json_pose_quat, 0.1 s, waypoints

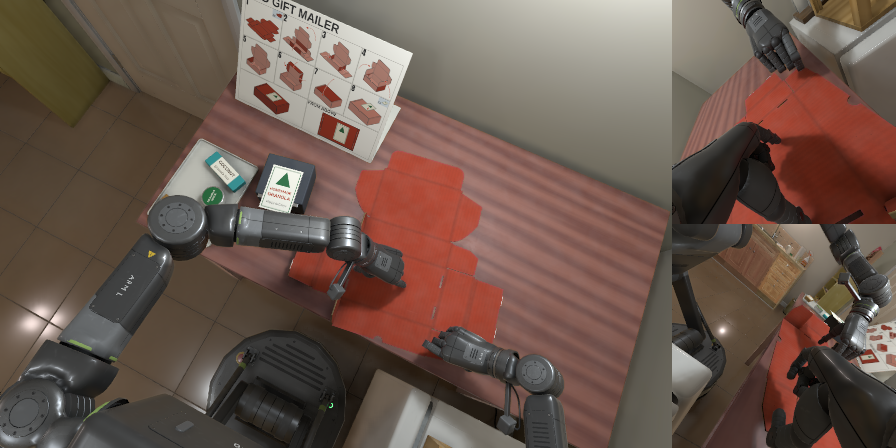R 368 -329 914, -1 18 -98, -4 98 18, 27, tips 16 18 107, 16 76 108, 6 44 75, -9 40 66, -21 39 59. L 464 -133 912, 3 2 -100, -11 99 2, 72, tips 15 12 123, 15 -106 124, 6 -43 74, -10 -40 66, -21 -39 60. Base. Camera 273 -99 1870, 26 12 -96, 44 -90 1
{"right": {"position": [0.368, -0.329, 0.914], "rotation": [0.001, 0.020, -0.996, -0.089], "gripper": 0.027, "thumb": [0.016, 0.018, 0.107], "index": [0.016, 0.076, 0.108], "middle": [0.006, 0.044, 0.075], "ring": [-0.009, 0.040, 0.066], "little": [-0.021, 0.039, 0.059]}, "left": {"position": [0.464, -0.133, 0.912], "rotation": [0.015, -0.057, 0.998, 0.010], "gripper": 0.072, "thumb": [0.015, 0.012, 0.123], "index": [0.015, -0.106, 0.124], "middle": [0.006, -0.043, 0.074], "ring": [-0.010, -0.040, 0.066], "little": [-0.021, -0.039, 0.060]}, "base": [0.000, 0.000, 0.000]}

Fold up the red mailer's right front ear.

{"right": {"position": [0.387, -0.349, 0.907], "rotation": [0.001, 0.027, -0.996, -0.088], "middle": [0.006, 0.043, 0.075]}, "left": {"position": [0.468, -0.140, 0.901], "rotation": [0.016, -0.063, 0.998, 0.009], "gripper": 0.071, "thumb": [0.016, 0.011, 0.124], "index": [0.016, -0.105, 0.124], "middle": [0.006, -0.044, 0.074], "little": [-0.020, -0.039, 0.060]}}
